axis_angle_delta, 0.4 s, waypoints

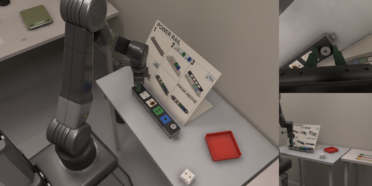R 469 73 63, 0 0 -100, 65 76 0, 36. Camera -56 -481 1005, 42 44 -80, 72 -69 0

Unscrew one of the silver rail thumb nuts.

position: 0.0 0.0 0.0; rotation: 0.00 0.00 -1.00 49.2
